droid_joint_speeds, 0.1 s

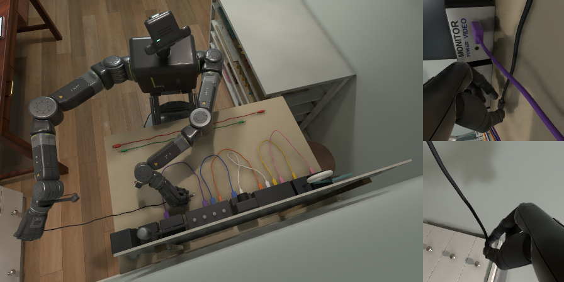R joints 115 51 -112 61 44 -52 13, 714 -580 46, 5 -78 -63, 100 6 0, 0, tips 16 37 124, 16 57 126, 7 45 63, -10 43 56, -22 42 51. L joints 103 -14 -97 45 36 -105 42, 657 27 17, -8 77 -63, -99 -11 0, 8, tips 15 -30 124, 16 -63 125, 6 -43 75, -10 -40 66, -21 -39 60. Torso joints 131. Base. Camera 863 45 997, -42 12 -90, 15 99 6

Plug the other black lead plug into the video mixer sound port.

[0.00, 0.00, 0.00, 0.00, 0.00, 0.00, 0.00, 1.00, 0.000, 0.000, 0.000, 0.000, 0.000, 0.000, 0.000, 0.000, 0.000, 0.000, 0.000, 0.000, 0.000, 0.000, 0.000, -0.03, -0.01, -0.01, -0.04, -0.01, 0.04, 0.00, 0.92, 0.000, 0.000, 0.000, 0.000, 0.000, 0.000, 0.000, 0.000, 0.000, 0.000, 0.000, 0.000, 0.000, 0.000, 0.000, 0.000, 0.000, 0.000, 0.00]
